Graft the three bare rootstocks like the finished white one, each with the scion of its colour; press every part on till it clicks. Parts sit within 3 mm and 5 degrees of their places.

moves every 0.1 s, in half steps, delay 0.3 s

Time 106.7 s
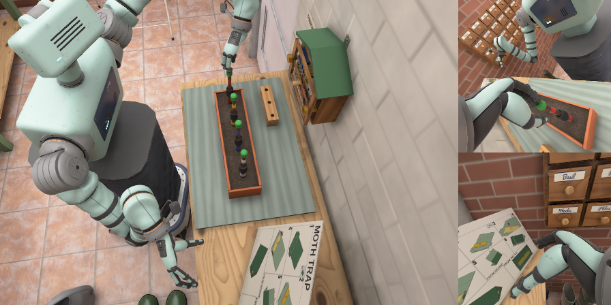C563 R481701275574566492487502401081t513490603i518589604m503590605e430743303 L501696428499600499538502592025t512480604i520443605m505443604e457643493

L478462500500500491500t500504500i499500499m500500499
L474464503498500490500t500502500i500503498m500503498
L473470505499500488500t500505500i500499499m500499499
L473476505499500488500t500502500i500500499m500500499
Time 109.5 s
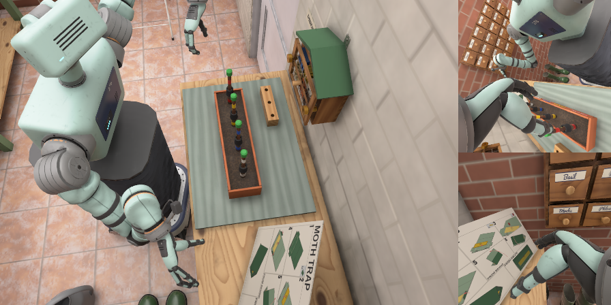C563 R481701275574566492487502401081t513490603i518589604m503590605e430743303 L477677433525597496537494593059t513496605i520424605m505424605e431644509

done
